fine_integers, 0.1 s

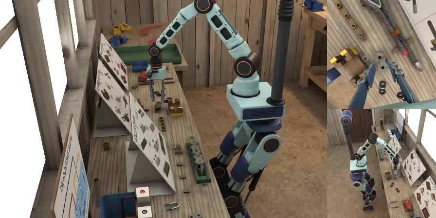R 464 -194 74, 0 1 -100, 95 -33 0, 41. Base. Camera 598 1734 1007, -8 -88 -46, -99 10 -3
46365,-19402,7368,-25566,-18216,-95,4125,0,0,0

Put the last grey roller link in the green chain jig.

46373,-19189,5425,-25511,-18303,-99,3701,1,15,0
